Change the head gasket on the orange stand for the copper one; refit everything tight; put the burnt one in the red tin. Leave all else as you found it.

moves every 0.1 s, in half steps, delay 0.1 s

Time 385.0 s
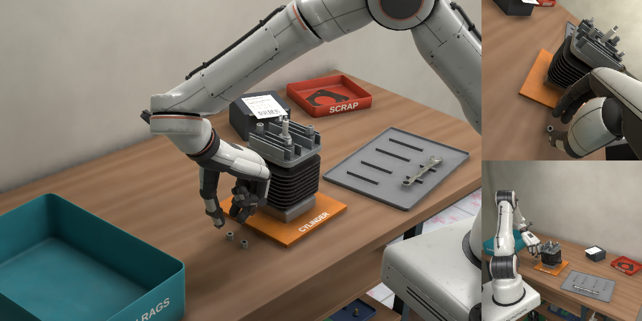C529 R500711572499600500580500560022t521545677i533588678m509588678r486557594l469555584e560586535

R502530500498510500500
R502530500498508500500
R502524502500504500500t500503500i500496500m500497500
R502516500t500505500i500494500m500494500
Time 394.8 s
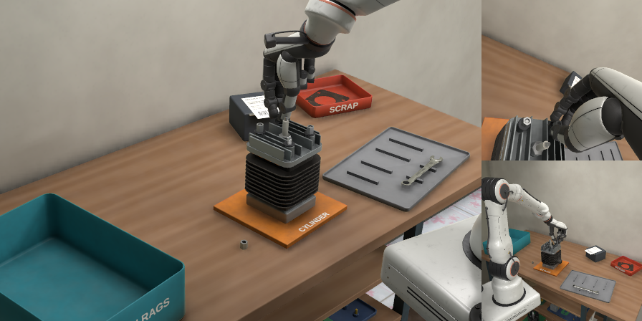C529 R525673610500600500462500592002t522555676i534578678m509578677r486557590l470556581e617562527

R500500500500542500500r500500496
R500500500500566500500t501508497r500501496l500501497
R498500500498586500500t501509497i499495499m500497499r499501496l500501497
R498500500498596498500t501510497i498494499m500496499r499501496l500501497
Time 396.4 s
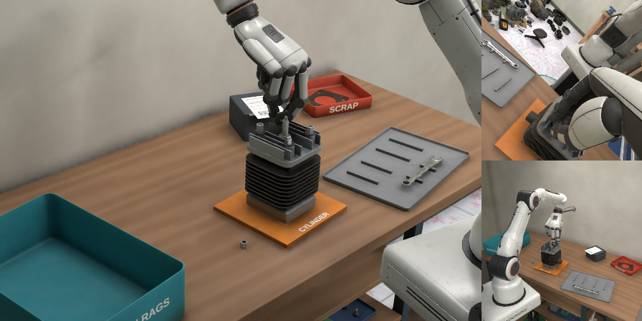C529 R524673611500600501572501431001t521555677i534577678m509577677r485561580l469559572e574586566

R504502501496570503500t500499500i500501500m500501500
R504498499498542502500
R504494499498516502500t500498500i500502500m500502500
R504488499t500498500i500502500m500503500
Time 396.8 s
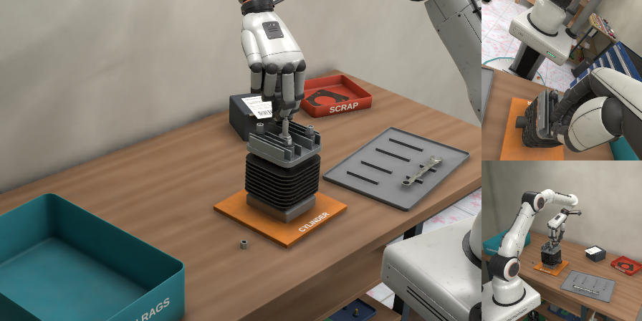C529 R524673611501600500536499407003t521553677i534578678m509577677r485561580l469559572e578586569

R504478499500498502500t500497500i500503500m500504500
R502478500502476502500t500496500i500506500m500506501r500500504l500499502
R502490498500442502500t500497500i500504500m500504501r500499506l501497508
R499500496500414500500r501495507l501498505
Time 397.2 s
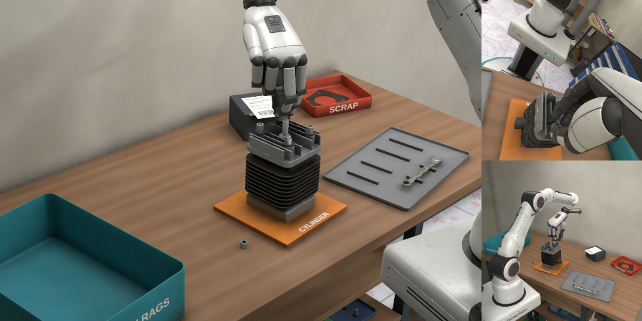C529 R525669611500600500542500409010t521550677i534582678m509582677r485561580l469559573e578585568

R499502496502400500500r500497508l502497505
R499500496502390498500r500500505l501498504
R501500496504390497500r500501505
R501500496504392497500r500500503
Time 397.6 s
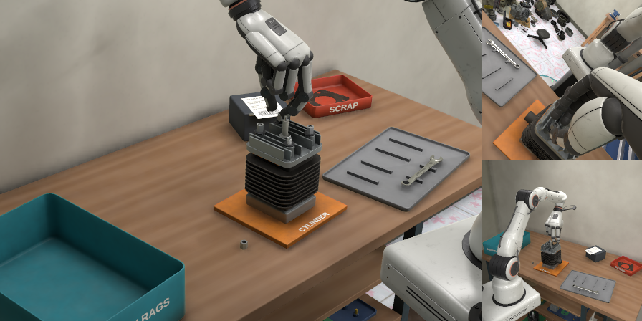C529 R524670611498600499591501460014t521549677i534584678m509584678r486557590l470555580e574583560

R501500496502388500500l501501502
R501498496502390500500r500499502
R503498495504390499500l500501502
R503498495504392499500
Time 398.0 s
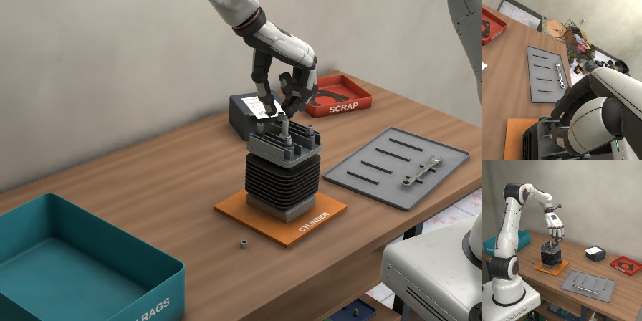C529 R524670611499600499592501539014t521548677i534584678m509584678r486557593l470555583e582573546

R503498495502394502500l500500501
R504498497502396502500
R506500497502400502500
R506500497502404502500
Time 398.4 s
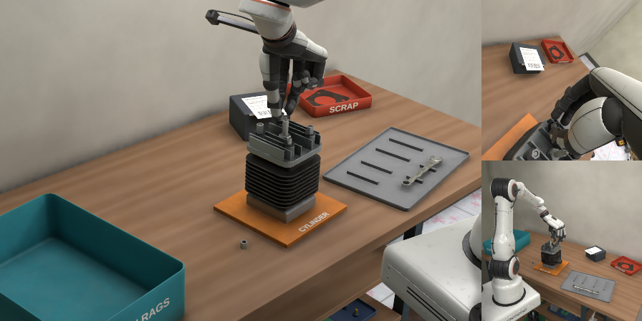C529 R524671610500600499536501593014t521548677i534584678m509584678r486557594l470555584e601564535

R506498499503412504500
R504498499503428504500t500503500i500496500m500497500
R504506499503452504500t500505500i500494500m500495500
R502512502501476504500t500505500i500494500m500495500
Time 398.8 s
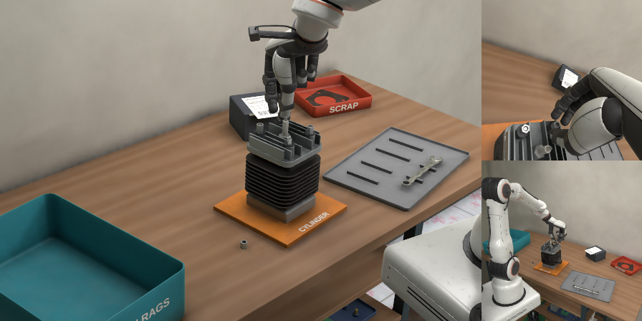C529 R525671610501600500468501595011t521550677i534582678m509583678r486557594l470555584e617562528

R502510502500492502500t500505500i499494500m500494500
R502502500500498502500t500505500i499494500m500500499
Rt501503499i499498499m500499499r500500499
Rt501507497i499497498m500497498r500501497l501501497
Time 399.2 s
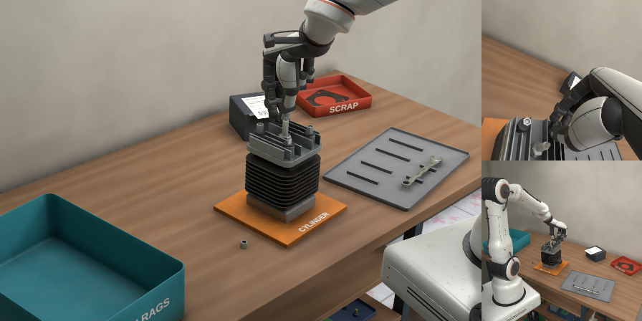C529 R525673610500600500462500592003t521553677i534577679m509579679r486557594l470555584e617562528

Rt501509496i499496497m500494498r500500496l501501496
Rt501507497i499496498m500496498r500500496
R502498500500512500500t501507498m499496498r500500496l501501496
R502498500500532500500i499496499r500500496
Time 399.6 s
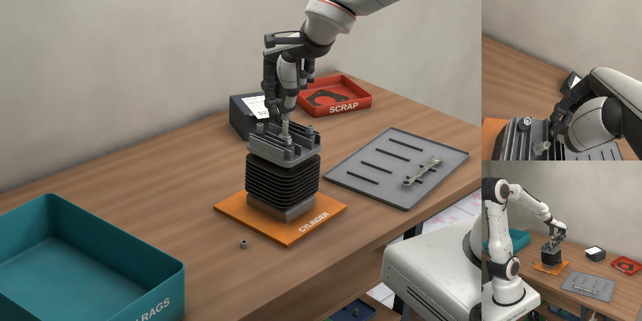C529 R525673610500600500463500593002t521554676i534577678m509578678r486557590l470556581e617562528

R500498498500556500500t501508498r500500496l501501497
R500500500498578500500t501509498i499494499m500496499r500501496l500501497
R498500500498592498500t501510497i498493498m500495498r500501496l500501497
R498500500497600496500r500501496l500501497
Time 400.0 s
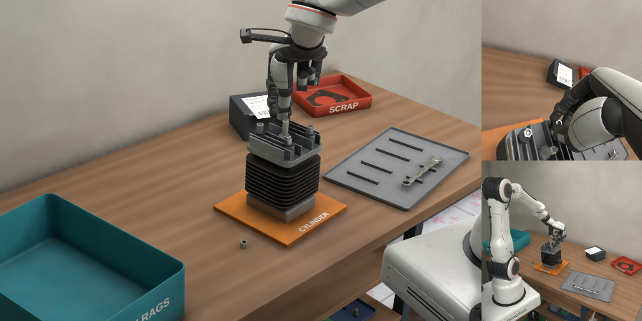C529 R525673610498600500510501599001t521555676i534577679m508577677r486558585l470558576e606563533

R500502500497600496500m500495498r499501496l500501497
R500502502498602498500t501511497
R500502500498604498500
R502502502496604499500r500502499l500501499
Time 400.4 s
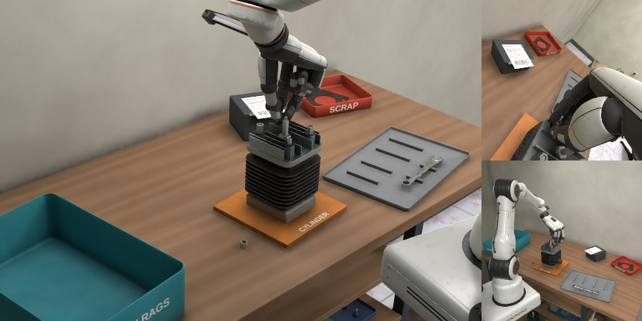C529 R524673610498600501576501565001t521555676i534576678m509577677r486558581l469559573e587570543

R502502502496604499500
R502502502496606499500
R502502502496606499500r499502499
R504502501494604501500
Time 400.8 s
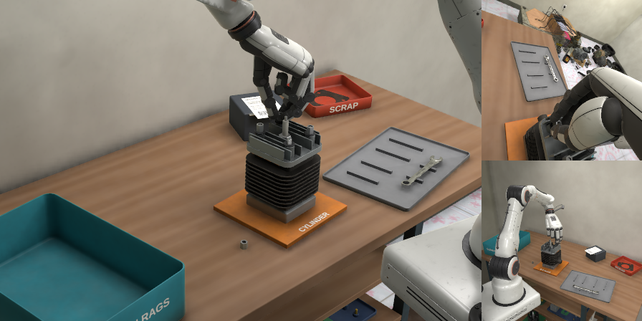C529 R524673611500600501600500501001t521555677i534576678m509577677r486560580l469560572e576579553

R504502501496606503500
R504502501496604503500
R506502501496598503500t500507498i499496499m500497499
R504502501496578503500t500502500i500499500m500499500
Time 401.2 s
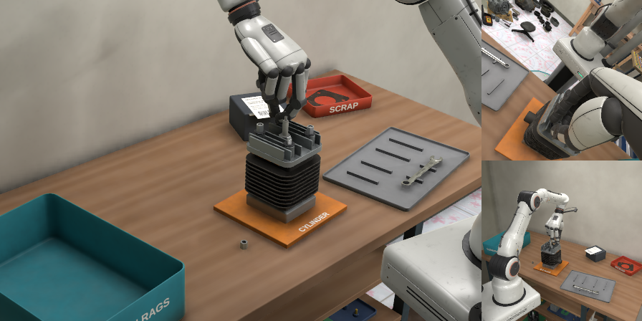C529 R524673611501600501571500430001t521555677i534576678m509577677r485561579l469560572e574586565

R504500499497554505500t500499500i500501500m500501500
R504498499499526504500t500499500i500502500m500502500
R504492499t500498500i500502500m500503500
R502482500500498502500t500498500i500503500m500504500
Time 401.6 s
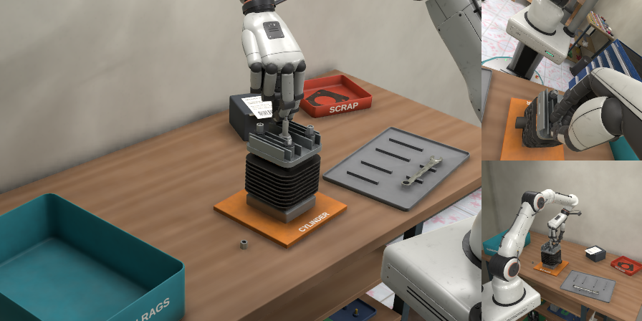C529 R525673611501600500536500407003t521553677i534578679m509577678r485561579l469560572e578586569

R502476500500486502500t501495500i500508500m500507500r500499502l500499502
R502484498500456502500t501497499i500506499r500500505l501497506
R502496498500424502500i500504499m500503500r500498505l500498505
R499502496502404500500i500500499r500497509l501497507
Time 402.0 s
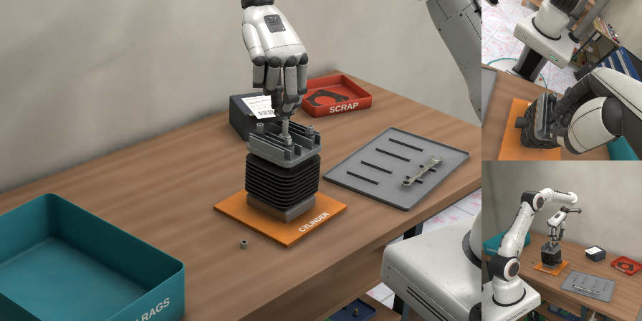C529 R525669611499600500556500417014t521549677i534585678m509584677r485560583l469558576e576585566

R499500496502396498500i500499500l500500504
R499500496502392498500r500501505l501500502
R501500496502388498500r500500503l501500502
R503500495502388500500r500500503l501500502
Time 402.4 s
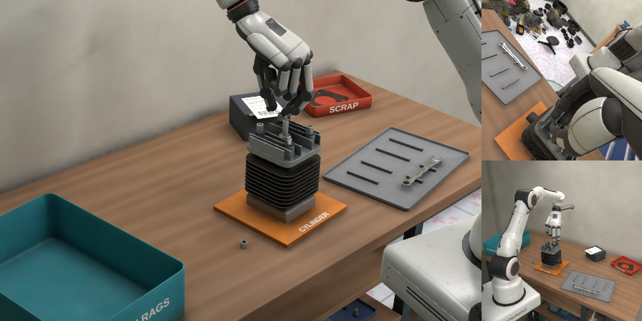C529 R524670611499600499598501480014t522549676i534584678m509584678r486558590l469557581e575580555

R504500497504390499500
R502500498504392499500r500499502l501500502
R501500496502390500500
R503498495502392500500l501499501
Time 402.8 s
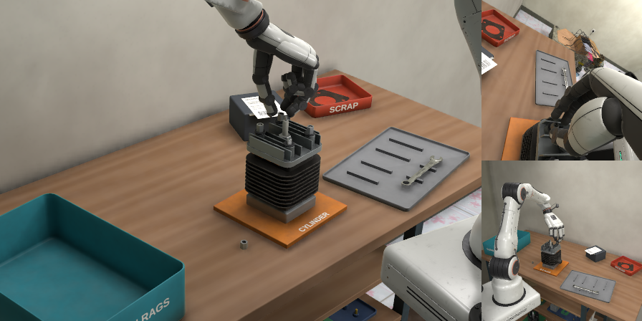C529 R524671611500600499581501558014t522549676i534584678m509584678r486557594l470557583e589569541

R505498495502396502500l500499501
R505498495503398504500
R506500497503402504500
R506498499502412502500
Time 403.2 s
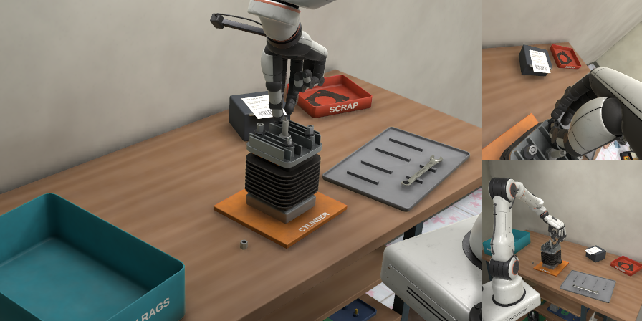C529 R525671610500600499516501599014t522549676i534584678m509584678r486557594l469556584e609563532

R504498499502420502500t500499500
R504502499503440504500t500503500i500495500m500496500
R504512501501466504500
R502512502501486504500i500495500m500496500
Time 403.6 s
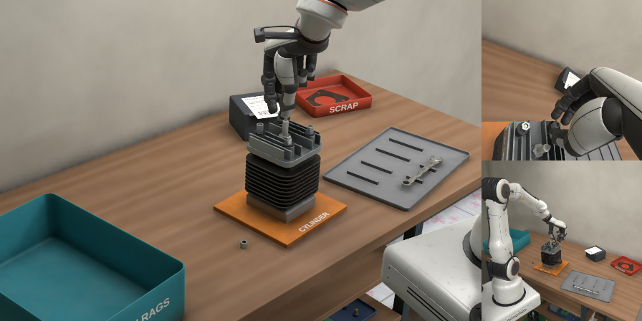C529 R525672610501600500465501594011t522550676i534582678m509583678r486557594l469556585e617562528

R500506500t500503500i499500500m500496500
Ri500501500m500496500
Rt500503500m500501500
Rt500499500i500499500m500499500
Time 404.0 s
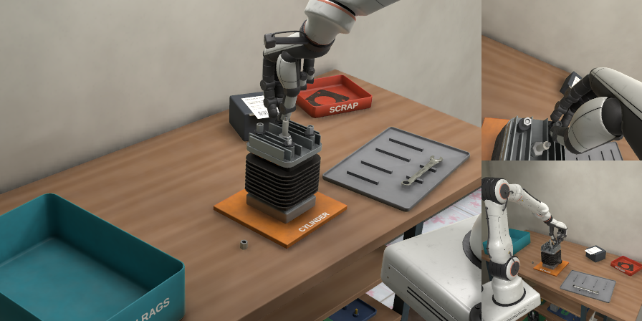C529 R525673610500600500462500592005t522553676i534580678m509579678r486557594l469556585e617562528

Rt500504499i499497499m500497499r500501498l501500499
R502500500t500507498i499495499m500495498r500500496l501501496
Rt501510497i499495498m500495497r500500496
R502500500t500506498i500496499m500496498r500500496l501501496
Rr500500496l501501497
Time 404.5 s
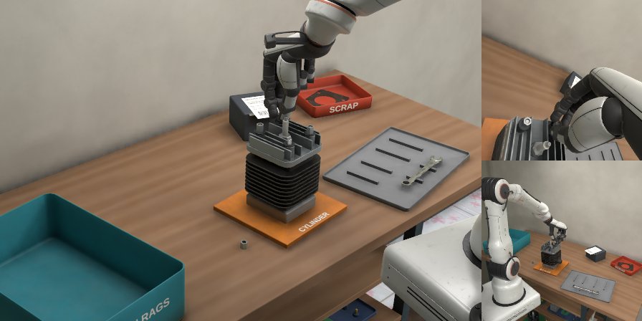C529 R525673610499600500462500592002t522555676i533578678m509578677r486557590l470556581e617562527

R502500500r500500496l501501497
Rr500501496l500501497
R502500500500504500500r500501496l500501497
R502500500500524500500
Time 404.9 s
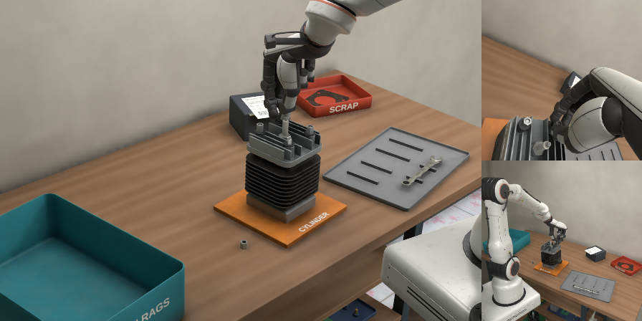C529 R525673610499600500463500593002t522554676i534577678m509578677r486558585l470558576e617562528

R500500500498548500500r500501496l500501497
R500502498498570498500
R498502498498588498500t501508498i499497499m500496498r500501497l500501497
R498502500500598498500t501509497i498496498m500495498r499502498
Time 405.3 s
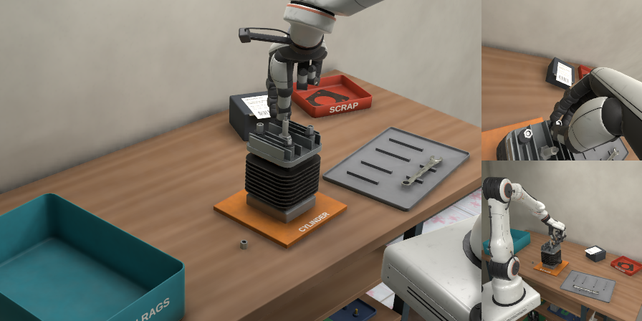C529 R525673610499600499502501600002t522555676i534577678m509578677r486558581l469559574e612562530

R498502500500600498500
R500502500497600496500r499502499
R500502502495606497500i499496499
R500502502496604499500
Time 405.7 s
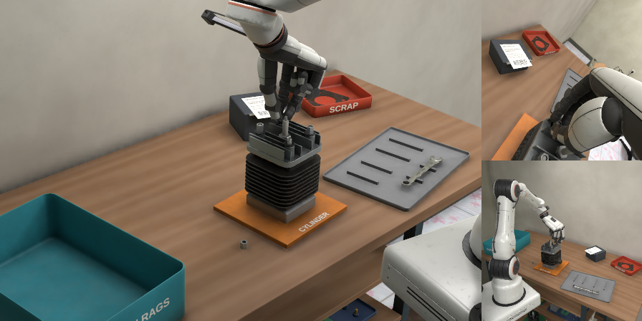C529 R524673610499600501571500571001t522555676i533578677m509578677r486560580l469560572e593567539

R502502502496604499500
R502502502496604499500
R502504502496608499500
R504502501496606501500
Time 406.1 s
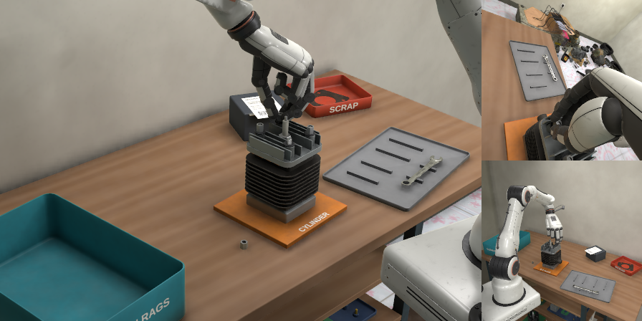C529 R524673611500600501600500499001t522555676i533578678m509577677r485561580l469560572e577578551

R504502501496606503500
R504504501496604503500
R504502501496602501500t500508498m499497499
R504502501496588503500t500503499i500499499m500499499
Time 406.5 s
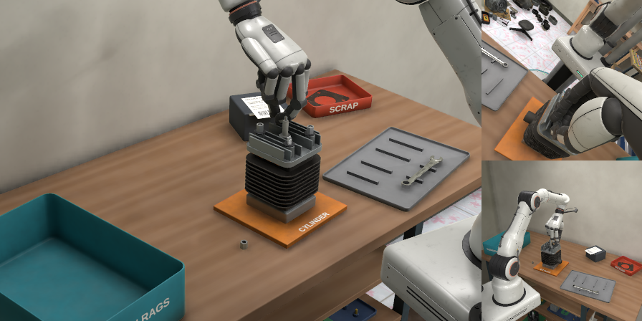C529 R524673611500600501570500428001t522555676i533577678m509577677r485561580l469560572e573586564

R504502499498566502500t500499500i500501500m500501500
R504498497498536502500
R504494497t500498500i500502500m500502499
R504484497t500498500i500503500m500504500
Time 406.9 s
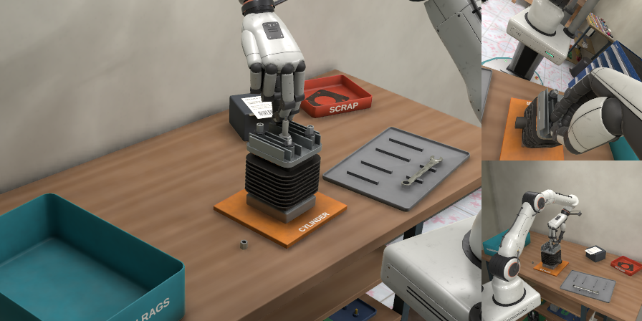C529 R524673611501600499536498407003t522553676i534579678m509577677r485561580l469560572e577586569

R504476499503498504500t500498500m500505500
R502480500503470504500m500504501
R502490500502436502500i500502500m500503500r500500504l501498504
R497498496502410500500t500499500i500502500m500502500r501498505l500498504
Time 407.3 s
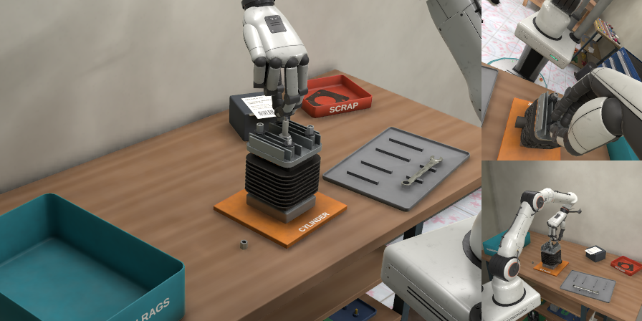C529 R525670611499600500557501418009t522551676i534582678m509582677r485560580l469559573e576585566

R499500496502396498500t500499501m500502501r501497510l500497508
R499502496502392498500t499498501m500501501l500499505
R501500496502392498500r499500505l501500505
R501500496502392498500r499500503l501500502
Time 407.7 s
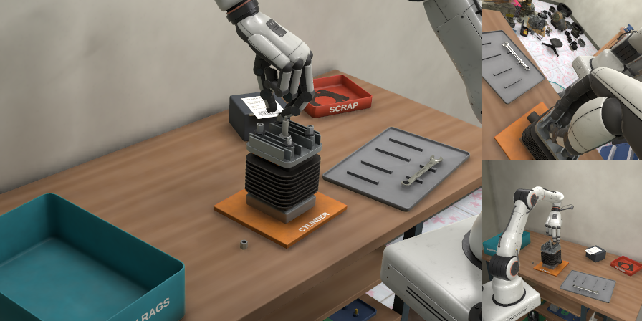C529 R524670611499600499599501483013t521549677i534583678m509584678r486558590l469557580e575581556

R501500496504392499500r500500503l501500502
R501500496504390499500l500500502
R503498495502390500500r500500502l500500502
R504498497502392500500l500499502
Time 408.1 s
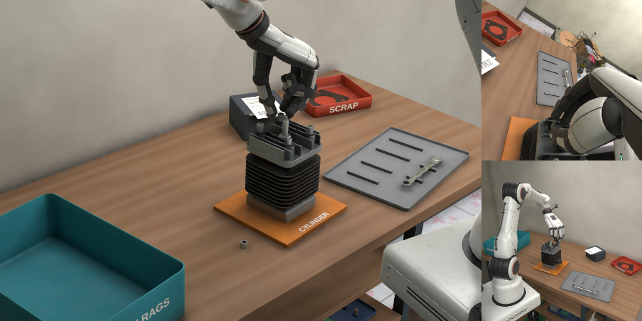C529 R524671610500600499586501551013t521549677i534583678m509584678r486558593l469557583e583573546

R504498497502394502500
R504498497502398502500l501499501
R506498497502398502500
R506498497503406504500
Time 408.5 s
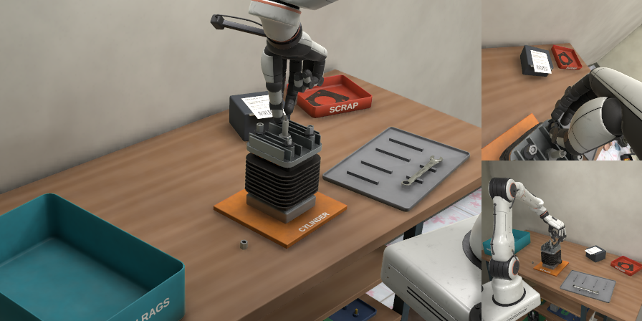C529 R525671610501600499515501599013t521549677i534583678m509584678r486558594l470555585e607563533

R506496497503414504500
R504498499503432504500t500505500i500497501m500496500
R504508501503456504500t500506500m500495500
R502516502501478504500i500495500m500495500
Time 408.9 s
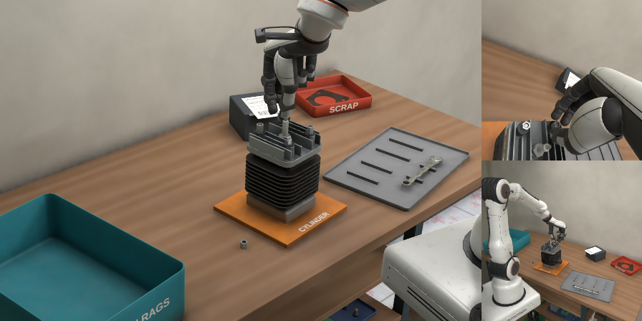C529 R525672610500600500465500594007t521552677i534582679m509581678r486558594l470555585e617562528

Rt500505500i500493500m500494500
R502502500t500500499i500493500m500500499
Rt500502499i500499499m500499499
R502500500500500500500t501507498i499499498m500497498r500500499l500500499
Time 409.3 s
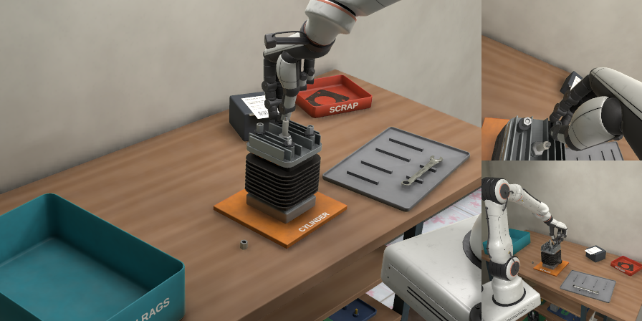C529 R525674610499600500462500592003t521553677i534577679m509579678r486558594l470555585e617562528

Rt501510497i499498498m500495498r500500496l501500496
hold
R502498500500506500500t501508498r500500496l501501496
R500500500500526500500r500500496l501501496
